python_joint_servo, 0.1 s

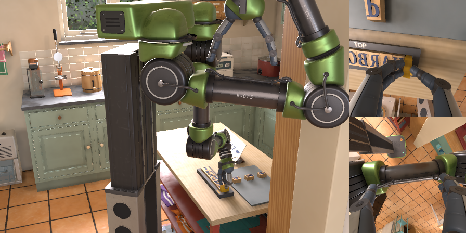R joints -1 78 129 -1 113 1, 263 -215 1634, 0 0 -100, 100 0 0, 126, tips 0 -75 146, 12 74 147, -12 74 147. L joints 84 -7 87 25 -108 43, 147 495 876, -4 5 -100, 59 -81 -6, 9, tips 0 13 144, 12 -13 146, -12 -14 146. Torso joints 834. Base. Camera 342 -1084 1791, -26 91 -33, 96 27 -1
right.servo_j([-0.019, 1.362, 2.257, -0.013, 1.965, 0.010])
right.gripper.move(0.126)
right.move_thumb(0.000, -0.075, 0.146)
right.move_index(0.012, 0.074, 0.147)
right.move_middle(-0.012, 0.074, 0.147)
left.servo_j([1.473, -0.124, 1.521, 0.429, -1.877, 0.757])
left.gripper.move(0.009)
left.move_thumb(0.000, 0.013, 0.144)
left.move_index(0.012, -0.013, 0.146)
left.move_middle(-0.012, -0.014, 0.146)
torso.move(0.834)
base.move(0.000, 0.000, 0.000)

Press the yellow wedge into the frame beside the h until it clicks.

left.servo_j([1.472, -0.123, 1.514, 0.429, -1.870, 0.755])
left.gripper.move(0.000)
left.move_thumb(0.000, -0.013, 0.129)
left.move_index(0.012, 0.010, 0.134)
left.move_middle(-0.012, 0.009, 0.134)
